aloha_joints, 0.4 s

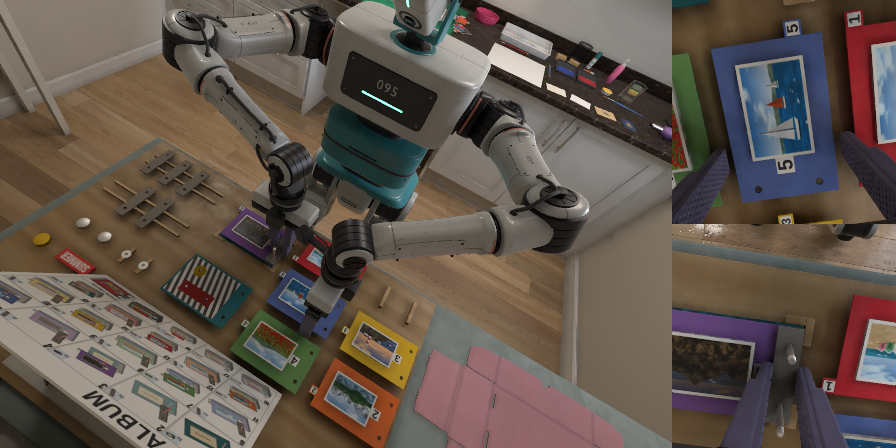R joints 96 21 -103 100 94 -77 77, 426 -43 32, -1 3 -100, 0 100 3, 23. L joints 102 23 -113 86 -77 72 -31, 504 110 31, 0 -1 -100, -100 0 0, 108. Torso joints 360. Camera 793 135 684, -61 -12 -78, -47 86 23
[1.773, 0.406, -1.976, 1.500, -1.350, 1.262, -0.550, 0.84, 1.670, 0.367, -1.797, 1.741, 1.643, -1.338, 1.352, 0.18, 0.360]

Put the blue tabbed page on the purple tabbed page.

[1.773, 0.407, -1.976, 1.500, -1.350, 1.262, -0.550, 0.49, 1.670, 0.367, -1.797, 1.741, 1.643, -1.338, 1.352, 0.26, 0.360]
